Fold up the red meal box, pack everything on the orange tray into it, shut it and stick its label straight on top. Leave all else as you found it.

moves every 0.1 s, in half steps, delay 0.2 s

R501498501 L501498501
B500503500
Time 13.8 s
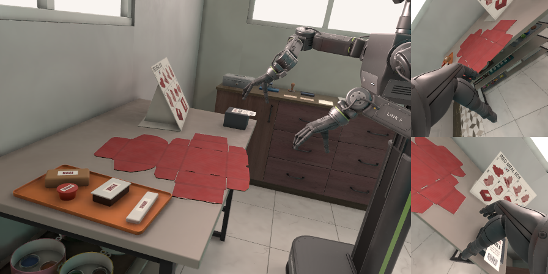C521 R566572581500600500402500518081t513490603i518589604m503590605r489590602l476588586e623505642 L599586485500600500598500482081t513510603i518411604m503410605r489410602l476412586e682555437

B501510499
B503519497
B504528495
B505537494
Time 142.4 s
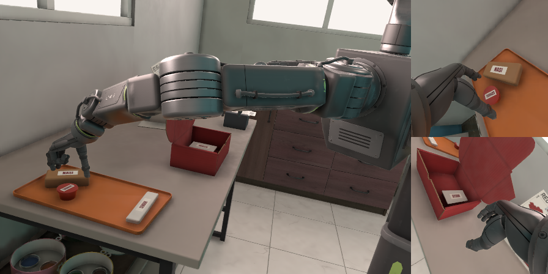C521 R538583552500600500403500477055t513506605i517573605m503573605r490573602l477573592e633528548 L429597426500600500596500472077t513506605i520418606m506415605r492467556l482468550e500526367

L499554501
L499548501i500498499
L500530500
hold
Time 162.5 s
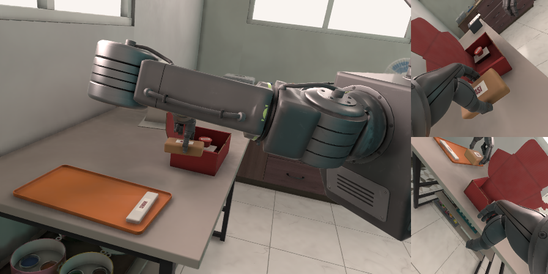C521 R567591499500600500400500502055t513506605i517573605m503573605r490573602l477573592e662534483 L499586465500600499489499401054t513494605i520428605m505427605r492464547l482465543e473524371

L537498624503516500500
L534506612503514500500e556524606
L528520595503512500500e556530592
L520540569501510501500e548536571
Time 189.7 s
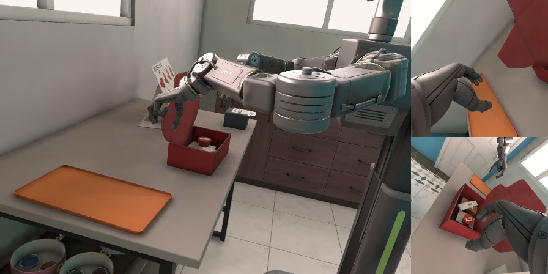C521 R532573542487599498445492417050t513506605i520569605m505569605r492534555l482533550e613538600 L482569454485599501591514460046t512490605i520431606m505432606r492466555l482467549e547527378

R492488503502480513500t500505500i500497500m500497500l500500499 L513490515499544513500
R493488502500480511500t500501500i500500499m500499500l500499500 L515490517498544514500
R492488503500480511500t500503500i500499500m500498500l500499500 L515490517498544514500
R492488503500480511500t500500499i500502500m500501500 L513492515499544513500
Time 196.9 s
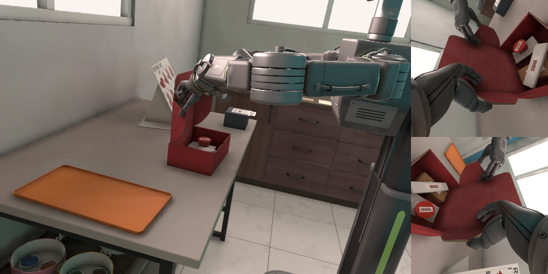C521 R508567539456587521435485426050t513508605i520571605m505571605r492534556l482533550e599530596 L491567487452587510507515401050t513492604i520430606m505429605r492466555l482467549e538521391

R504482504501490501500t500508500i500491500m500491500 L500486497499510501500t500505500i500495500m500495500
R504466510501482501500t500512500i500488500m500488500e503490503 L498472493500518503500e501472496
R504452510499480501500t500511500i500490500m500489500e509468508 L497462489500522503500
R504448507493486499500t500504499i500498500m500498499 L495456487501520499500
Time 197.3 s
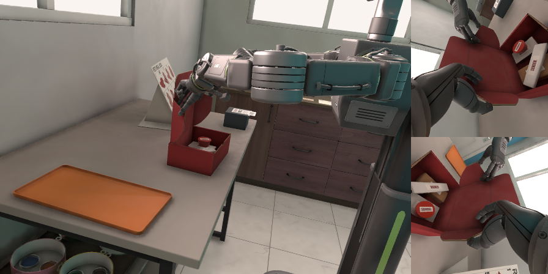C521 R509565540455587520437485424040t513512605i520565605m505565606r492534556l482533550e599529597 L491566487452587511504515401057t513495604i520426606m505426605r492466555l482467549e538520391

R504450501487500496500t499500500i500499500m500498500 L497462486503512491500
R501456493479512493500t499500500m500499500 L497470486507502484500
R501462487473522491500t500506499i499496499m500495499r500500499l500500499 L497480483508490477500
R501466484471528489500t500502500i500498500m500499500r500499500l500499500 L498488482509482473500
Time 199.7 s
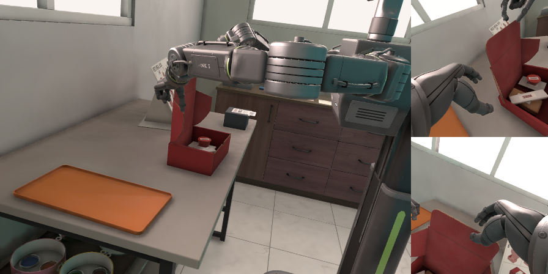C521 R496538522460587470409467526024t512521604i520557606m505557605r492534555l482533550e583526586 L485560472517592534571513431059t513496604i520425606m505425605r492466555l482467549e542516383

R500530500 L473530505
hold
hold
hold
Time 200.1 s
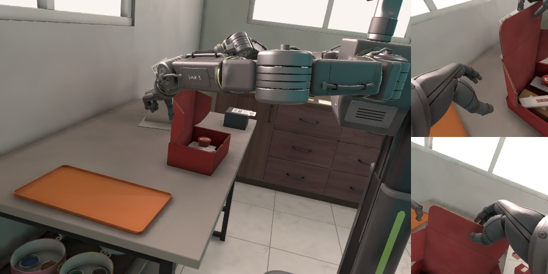C521 R494544521457585470411466531024t512521604i520557606m505557605r492534555l482533550e582531584 L478568473515592537576513437059t513496604i520425606m505425605r492466555l482467549e539519388

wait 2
R503498500 L501498501
R504498498500500503500t500502500i500496499m500498500
R508498497502500510500t500505500i500494499m500496500
R514500497506500520500i500494500m500496500
R521502495511498529500t500504500m500495500
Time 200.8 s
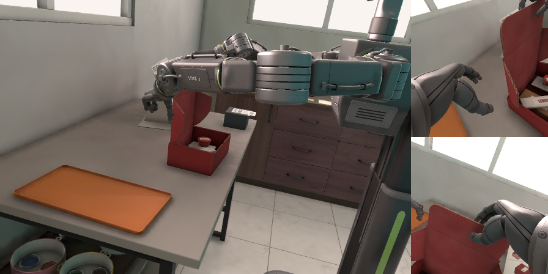C521 R494545521457585470411466530023t512521604i520556605m505557605r492534555l482533550e582532584 L477568473515592537576513437059t513496604i520425606m505425605r492466555l482467549e539520388

R527504492512498536500t500504500i500496500m500496500
R531506491514498541500i500494500m500495500e524538509
R536508488514498544500t500504500m500495500e527540509
R541512486514498544500t500504500i500499500m500495500
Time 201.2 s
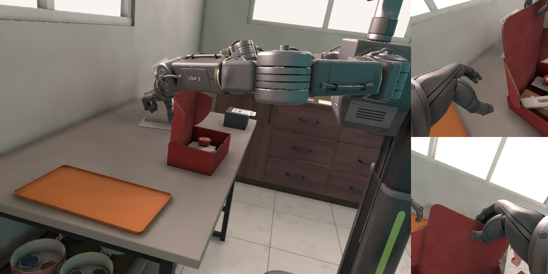C521 R496545520445579474417451528011t513527604i520550606m505551605r492534555l482533550e585536586 L477568473515592537576513437059t513496604i520425606m505425605r492466555l482467549e539520388

R545516485514500544500t500504500m500495500
R544520486514500544500t500499500m500495500
R541526486514500544500t500503499i499494498m500499499
R535536489514500544500t501508497i498490497m500498497r500500498l501501498
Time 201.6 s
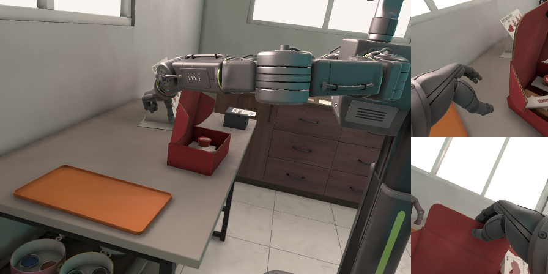C521 R502546518426565480433429522004t513531605i520549606m505545605r492534555l482533550e589543587 L477568473515592537576513437059t513496604i520425606m505425605r492466555l482467549e539520388

R528546491512500542500t501514495i498488496m500496496e532558489
R518562495512498542500t501513495m499495497r500500498l501500498e531556485
R506576500512498542500r500500498l500500498e525556480
R490584504512498542500m499492496r500500498l500500498e516552474
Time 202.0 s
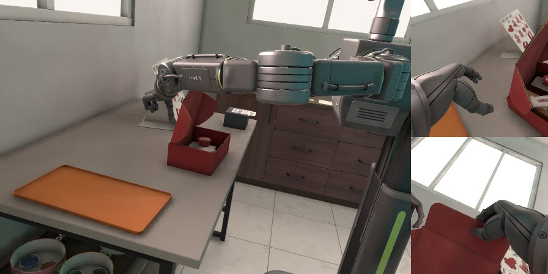C521 R509548516411544486454412515000t513534603i520548606m505545604r491535554l482533549e595553586 L478568473514592537576514437059t513496604i520425606m505425605r492466555l482467549e539520388

R483584506512498542500t501507497r500500498l500500498e503544467
R479574508512498536500t501509497i498492497
R479562508509498531500t502511496i498494498r500500498l500501498
R483544506508498518500t502513495i499496499m500492497r500501498
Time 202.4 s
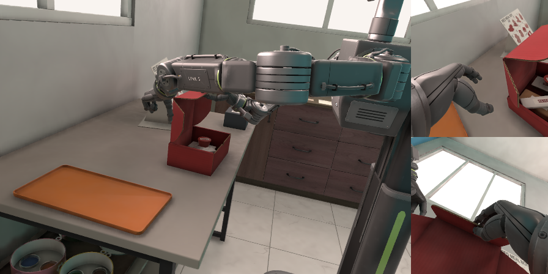C521 R508560517403521488478403508000t513534603i520545605m505547605r492534551l482533546e598562581 L477568473515592537576513437059t513496604i520425606m505425605r492466555l482467549e539520388

hold
Rt503513495m499488496r500501498l500501498
hold
hold
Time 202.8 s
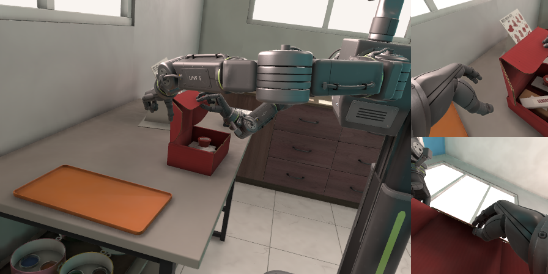C521 R505567518401507488493400502003t512533604i521546606m506551606r492535548l482534544e596565577 L478568473514592537576513437059t513496604i520425606m505425605r492466555l482467549e539520388

hold
R500504500t502506498i499497499m500493497 L501500501500498500500
R504502498t501500500i500501500m501500500
R510498498497500494500t500499500m500501500 L503500503
R517492497497500492500t500498500i500501500m500502500 L506500503
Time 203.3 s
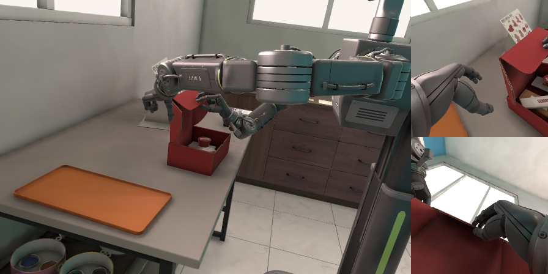C521 R505567517401506488493400502003t511533604i521546606m505552607r492536547l482535543e596565577 L478568473514592537577513437059t513496604i520425606m505425605r492466555l482467549e539520388

R531486496495502487500t500497500i500501500m499502500 L506500503500498500500
R544482497494502480500t500497500i500502500m500502500 L506500503
R552482506492502473500t501491501i499510499m500507499r500500501l501498502 L506500506500498500500
R553484517491502466500t501486501i499515498m500512498r500499505l501498504
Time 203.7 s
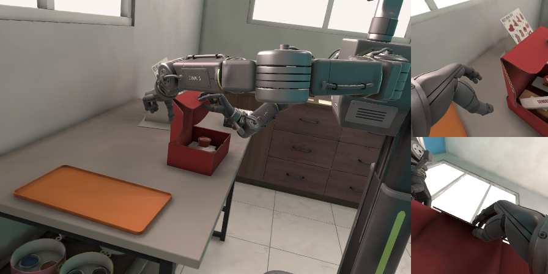C521 R508566517401510488489401503009t511531604i521550607m505555607r492536547l482535543e598565579 L478568474514592537577513438059t513496604i520425606m505425605r492466555l482467549e539520388

R546490533489500462500t501482500i498520496m500517496r500499504l500498504 L506500506500498500500
R539494546489498459500t500481500i498522496m500520496e542456554 L506500506
R534496554490498458500t500485500i499514499m500518497r500498503e542444557 L506502506500498500500
R530498559489496456500i500503501m500512498l501500501e544436555 L506502506500498500500
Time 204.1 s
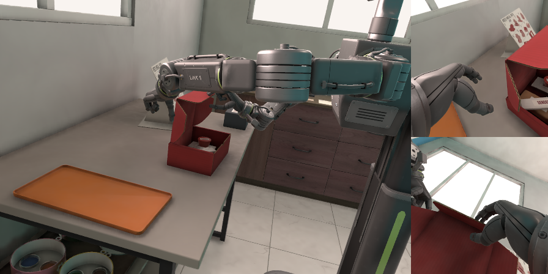C521 R516564519405528488471405509037t512518605i520566605m505568605r492535551l482533546e606563585 L478568474514592537578513439059t513496604i520425606m505425605r492466555l482467549e539519388

R528498560489496456500i501497502m500500501l501500501
R527500562489496456500i500495502m500492503r500500501l501500501 L506500503500498500500
R527500562490496455500i500495502m500491503r500501501l500500502 L506500503
R527500562490498455500i499495502 L506500506500498500500
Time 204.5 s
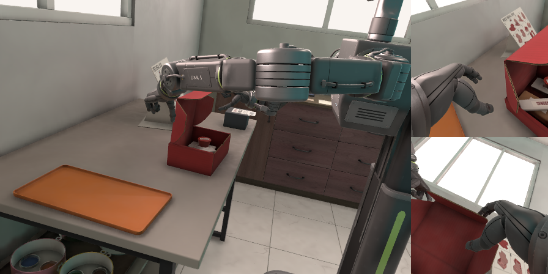C521 R522565529415551483447416514066t512503605i520579604m505585602r492533553l482532548e614552595 L479569475514592538579513440059t513496604i520425606m505425605r492466555l482467549e539519389

R527500562490498455500i499495501r500501501
R524500562489496456500i500499500 L504500504501498501500
R510502556490494458500i500501499r500500501 L506500503
R491504550490492458500 L506500503500498500500
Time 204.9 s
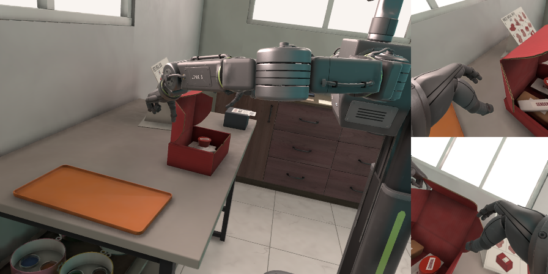C521 R527566539432570479427434517060t512503605i520574606m505576605r492534555l482532549e622540602 L479569476513592538579513440059t513496604i520425606m505425605r492466555l482467549e539519389

R463506542492490456500 L506502503
R440508534492486456500i500501500e446462499 L504502504500498500500
R420510526492484459500e418460491 L504502504
R413508522492482462500 L504500504500498500500
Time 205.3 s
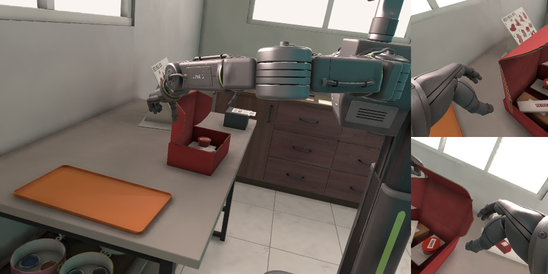C521 R526567548453584472412456517060t512503605i520575605m505576605r492533555l482532550e626531604 L480569477513592538580513441059t513496604i520425606m505425605r492466555l482467549e539518389

R418506519493484466500e433472489 Le499492504
R431504514495486473500e420470477 L504500501500498500500
R456502508497492483500 L506500500
hold
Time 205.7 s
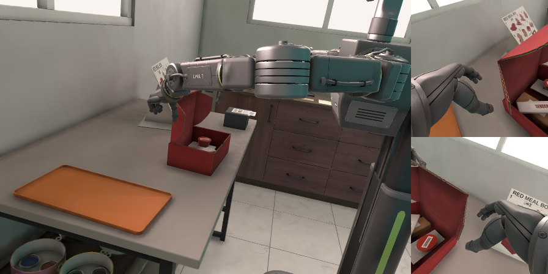C521 R512570553477590464403479509061t512503605i520576605m505576605r492533555l482532550e611524602 L480570477512592538580513442059t513496604i520425606m505425605r492466555l482467549e538518389

R497498500500500497500
hold
hold
R501500499
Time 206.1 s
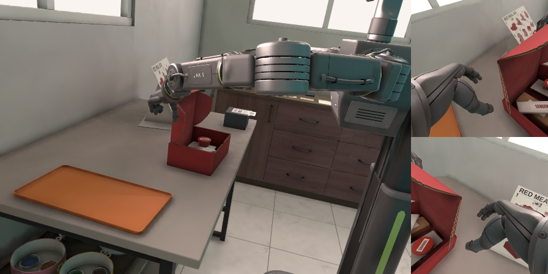C521 R507570554485591462401486505061t512503605i520576605m505576605r492533555l482532550e605522600 L480570477512592538581513443059t513496604i520425606m505425605r492466555l482467549e539517389

hold
L503498500
L504498501
hold
hold
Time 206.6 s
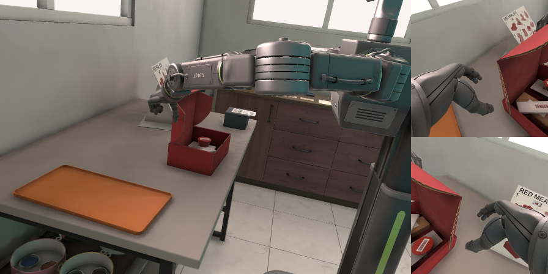C521 R507570554485591462401486505061t512503605i520576605m505576605r492533555l482532550e605522600 L480570478512592538581513443059t513496604i520425606m505425605r492466555l482467549e538517389

hold
R501500482506500508500 L512500514500498511500
R500500462513498518500 L526500528501496523500
R507494440520498525500 L548496540499498533500
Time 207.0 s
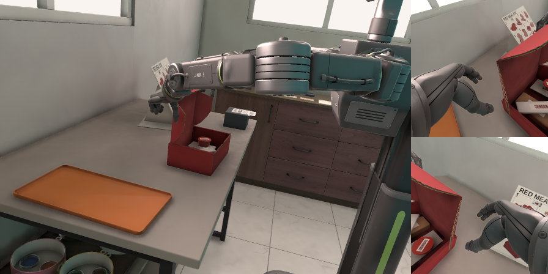C521 R507570554485591462401486505061t512503605i520576605m505576605r492533555l482532550e605522600 L481570478512592538581514443059t513496604i520425606m505425605r492466555l482467549e538517389

R517488430525500529500 L563490544500498538500
R522482430528502532500 L563482541500498541500
R522482436528502535500 L555478535500498544500
R518484437526502536500t501500500 L548482537501498545500
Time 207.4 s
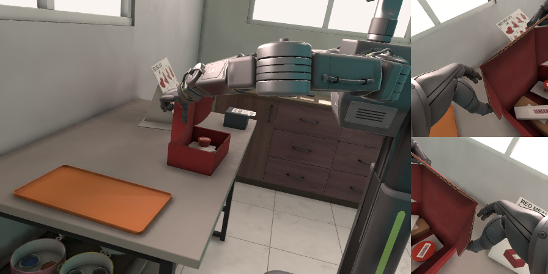C521 R508569545473593474404472502061t512503605i520576605m505576605r492533555l482532550e604525599 L488570484494593537578528443059t512496604i520425606m505425605r492466555l482467549e539517388

R515490440524502536500 L548490540503498544500
R527506454521502536500t502501500 L549506521507498542500
R540522472517500538500 L550522500511498541500
R545536485514500538500t503502500e530556498 L544534486511500538500t502499501
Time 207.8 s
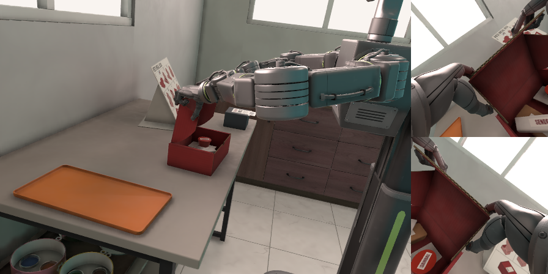C521 R510567535453588489412453498062t511502604i520576605m505576605r492533555l482532550e602531598 L495567491470588537569547444061t512498604i520424606m505425605r492466555l482467549e540526388

R539542491512500534500 L539542485509500534500
R537554491508498524500i501498500 L534554485508500524500t502498501i500501500
R538564492 L535564484i500500499m500501500
R542568490497498497500t502501500 L538568481501502499500t501494500i500502500m500503500r500500499e524530487
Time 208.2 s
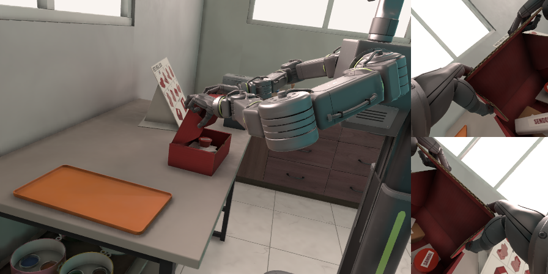C521 R516572532436577496424436493061t512503604i520577605m505576605r492533555l482532550e605541597 L502572489452577542557564448062t512498605i520424606m505425605r492466555l482467549e544539385

R544566492494498486500 L539564479498504484500t501490500i500504501m500505500r500500497l501500498
R532552498489498473500 L528550482494504472500t501489500i500505501m500505500
R521538504488498466500i499499500 L517536485491502466500t501495500i500502500m500502500
R514524505486498465500 L508524488489502465500t501497500i500505500m500503500r500500498l501500498
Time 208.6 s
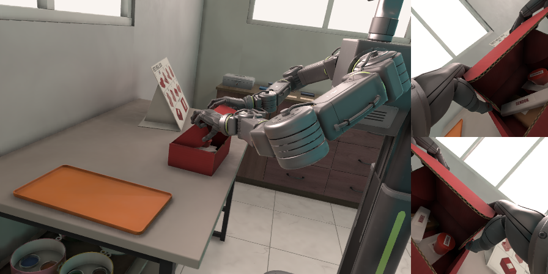C521 R523583530437577493423437493060t513504604i521576605m505576605r492533555l482532550e610547596 L508583486454577543557563448052t512491605i520425606m505428605r492466554l482467548e549545383

R511516503486498468500 L507518490491502466500t501500500r500500498
R509510503t501500501 L506512494492500476500t501501500i500503500l500499498
R506504500497500489500i500498500 Lt501502500m500502500r500499499l500499500
R503500500i500499500 Lm500501500r500499500
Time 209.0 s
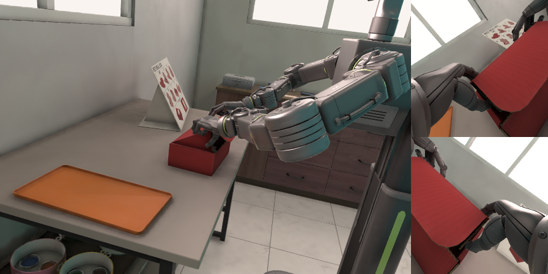C521 R526588531453587486412453497060t513503604i520576605m505576605r492533555l482532550e610544597 L510588484471587539568548444049t511489605i520427606m505429605r492466551l483467546e548541382

Rt501501500 Lt502502500r500500501l500500501
Rt501500500i500498500m500499500 Li500501500r500500502l500501502
Rt500506500i500495500m500496499r500500499
Rr500500498l500501498
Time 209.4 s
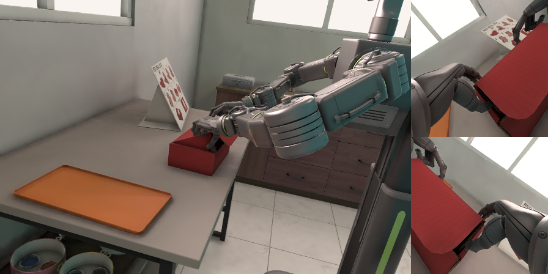C521 R526589531456589486411455497061t513503605i520575605m505576605r492533555l482532550e610543598 L511589484474589538570545444051t511491605i520427605m506429605r492466552l482466546e547540382

R502494507497500497500t500505500i500497500m500498500l500500499 L496494490500500494500t502502500i499500500m499500500r500500501l500500501
R502484521493502490500t501499501i500502501m500503501r499500500 L485484478500498486500t502504500i499498500m500497500r500500501l500500501
R504470537488502483500t501493500i500506501m500507501r500500501l500500501 L469474465498498476500t501506500i500496500m500494500r500500502l500500502
R503454547485504478500t501491499i500507500m500508500l500500501e519436524 L457470461496498466500t500506500i500495500m500494500
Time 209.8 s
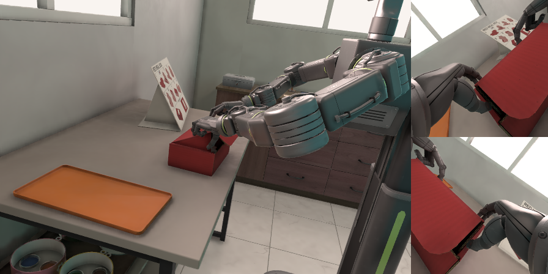C521 R526588531457589485410456498054t512506605i520573605m505573605r492533554l482533548e610543598 L510588483475589538571543444052t511493605i520427605m505428605r492466553l482467548e547540382

R501438548485504475500t500494499i500505499r500500501 L447478466496502460500
R500422541485506475500 L437490476497504456500
R498416528487508479500 L435500488499504458500e457412545
R497420511490508482500e502462507 L439504494499504463500e455412562
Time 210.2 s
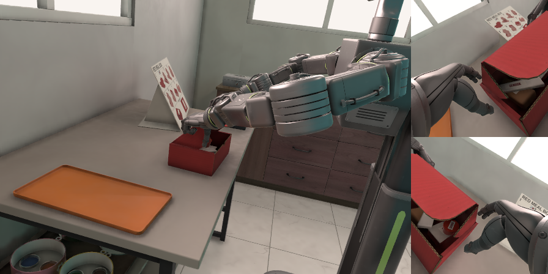C521 R527580539468592478405468503070t513498604i520581605m505581605r492533555l482533549e613534601 L503585477494593536578527443064t512499605i520422605m505422605r492466555l482467550e546530379

R496426499491506483500e486460500 L442506497498502468500e459434563
R492432482493506485500e472466495 L439514500496504469500e468480560
R483434462494506486500e449466487 L439522509498510468500e469536559
R473446438495506485500e423474471 L450536518499520466500e473578560
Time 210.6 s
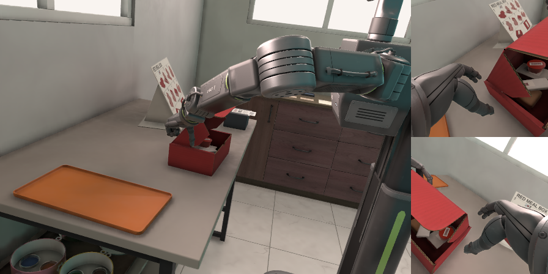C521 R526567541478594473403479509071t512498604i520582605m505581605r492533555l482533549e614525603 L493586476516592535580508441065t512499605i520422605m505422605r492466555l482467550e539516388

R462458415497506486500e399476459 L462546525501528467500e472592576
R459470403498506487500e387480448 L477552533501530473500e475582587
R459480398501504490500 L490550540501528479500
R465488400501502493500 L505542541500524486500
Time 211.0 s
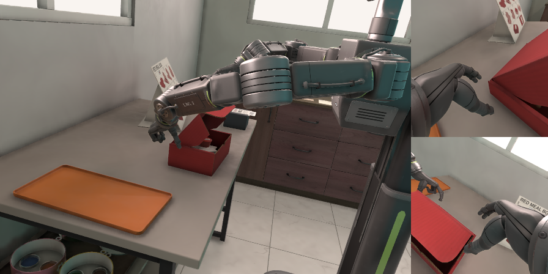C521 R521558530485595471402488513071t512498604i520582605m505581605r492533555l482533549e603520599 L484593479538588530572492432065t512499605i520422605m505422605r492466555l482467550e534525398

R468494403 L519530538500516492500
R474500412499502499500 L526518528
R478504424e439502442 L529508516500504497500
R486506445e462500459 L526502505
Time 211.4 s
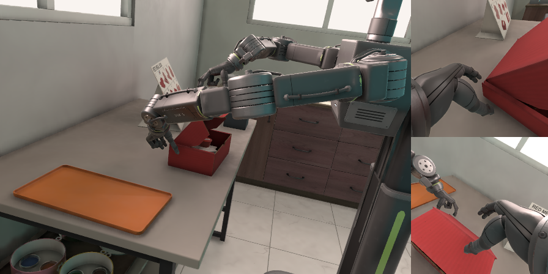C521 R514556513489595472401493514071t512498604i520582605m505581605r492533555l482533549e585518588 L485600486549584524562486423065t512499605i520422605m505422605r492466555l482467550e531535412

R494504469 L516500501500500500500
hold
R501498499 L504498501
hold
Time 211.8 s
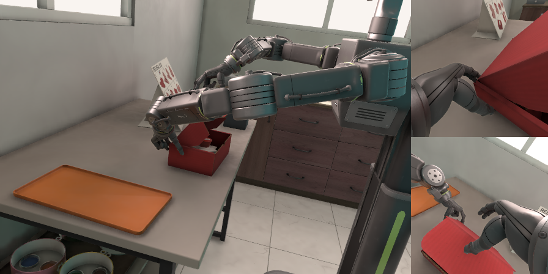C521 R512557504489595472401493515071t512498604i520582605m505581605r492533555l482533549e577518580 L489601487550583523561485422065t512499605i520422605m505422605r492466555l482467550e532535412

R501498501
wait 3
R503500503
hold
hold
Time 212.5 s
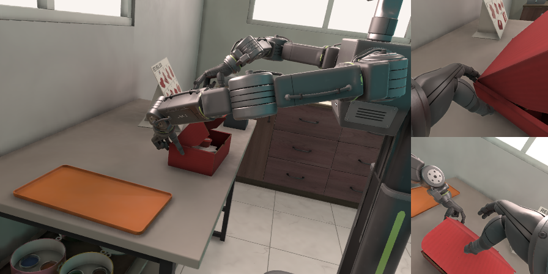C521 R512557504489595472401493515071t512498604i520582605m505581605r492533555l482533549e576518580 L489601487550583523561485422065t512499605i520422605m505422605r492466555l482467550e532535411

hold
R506514497
R511530497
R520554494502498504500
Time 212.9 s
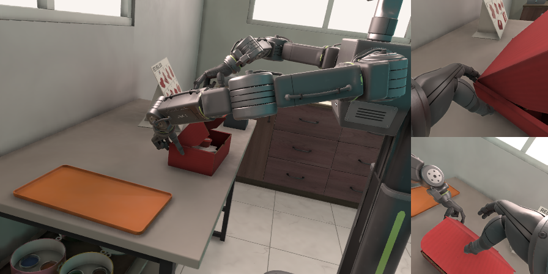C521 R512557504489595472401493515071t512498604i520582605m505581605r492533555l482533549e577518580 L489601487550583523561485422065t512499605i520422605m505422605r492466555l482467550e532535411

R530570492504498510500
R532576489508500518500
R531574491508500527500e506556497
R515562495509500534500
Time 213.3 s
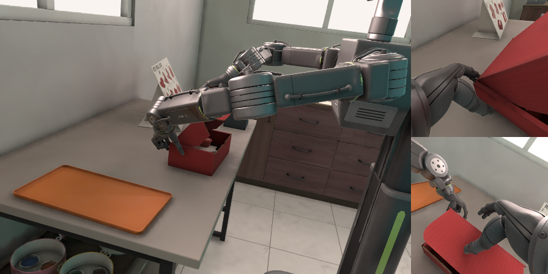C521 R515567503486595473402489514072t513497604i520582605m505581605r492533555l482533549e577523581 L489601487550583523561485422065t512499605i520422605m505422605r492466555l482467550e532535411

R499554501512500539500
R493552502514500541500
R499554501514500541500
R511554497512500536500t499504501
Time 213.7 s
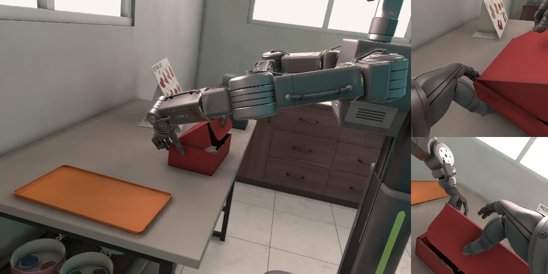C521 R516578503467592479406469513074t513495604i520582605m505581605r492533555l482533550e578532580 L489601487550583523561486422065t512499605i520422605m505422605r492466555l482467550e532535411

R521548495509500531500t498505501e510550487 Li500501500
R518532495506500520500e507534490 Li500502500
R510516498503500511500t498505501e503516494
Rt498505501
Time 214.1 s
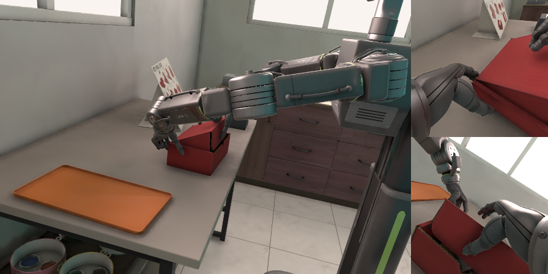C521 R517586502449585485414450510074t513495604i520582605m505581605r492534555l482533550e580543578 L489601487550583524561485422065t512499605i520421605m505422605r492466555l482467550e532535411

Rt498506501 Li501502500
hold
hold
hold
